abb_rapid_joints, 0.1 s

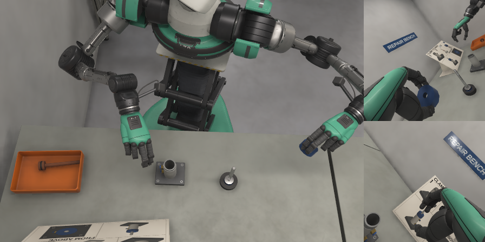R joints 67 30 -47 115 39 -70 23, 554 8 205, 41 16 -90, 68 60 42, 34, tips 15 22 124, 24 71 125, 6 71 125, -10 41 66, -21 39 59. L joints 149 129 -109 110 122 -71 -46, 373 465 217, 47 -33 -82, -68 45 -58, 41, tips 15 -18 124, 24 -74 125, 6 -73 126, -10 -43 56, -22 -42 51. Torso joints 230. Base. Camera 881 222 1163, -44 -13 -89, -31 95 1
T_ROB_R: MoveAbsJ [66.6,30.0,-47.0,115.0,39.0,-69.6,22.8], vmax, fine, tool0;
T_ROB_R: g_MoveTo 34.2;
T_ROB_R: Set_thumb [14.8,22.1,124.2];
T_ROB_R: Set_index [23.8,71.3,125.4];
T_ROB_R: Set_middle [6.5,71.3,125.2];
T_ROB_R: Set_ring [-10.4,40.6,65.9];
T_ROB_R: Set_little [-21.0,39.0,59.2];
T_ROB_L: MoveAbsJ [149.0,128.5,-108.8,109.9,122.1,-71.2,-46.5], vmax, fine, tool0;
T_ROB_L: g_MoveTo 40.5;
T_ROB_L: Set_thumb [14.8,-18.2,124.2];
T_ROB_L: Set_index [24.0,-74.1,125.4];
T_ROB_L: Set_middle [6.3,-73.4,125.6];
T_ROB_L: Set_ring [-9.8,-43.2,56.1];
T_ROB_L: Set_little [-21.9,-42.2,50.8];
Set_torso [229.7];
Set_base [0.0,0.0,0.0];

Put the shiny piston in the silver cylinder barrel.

T_ROB_R: MoveAbsJ [71.3,21.3,-50.4,109.1,41.8,-73.5,21.4], vmax, fine, tool0;
T_ROB_R: g_MoveTo 34.6;
T_ROB_R: Set_thumb [14.7,22.3,124.2];
T_ROB_R: Set_index [23.8,71.4,125.4];
T_ROB_R: Set_ring [-10.4,40.6,66.0];
T_ROB_R: Set_little [-21.4,39.0,58.7];
T_ROB_L: MoveAbsJ [149.0,128.5,-108.8,109.8,122.1,-71.3,-46.5], vmax, fine, tool0;
T_ROB_L: g_MoveTo 25.5;
T_ROB_L: Set_thumb [20.0,-63.5,107.0];
T_ROB_L: Set_index [20.8,-48.3,117.4];
T_ROB_L: Set_middle [5.8,-52.8,117.9];
T_ROB_L: Set_ring [-9.9,-43.4,56.1];
T_ROB_L: Set_little [-21.6,-42.2,50.7];
Set_base [0.1,-0.1,0.0];
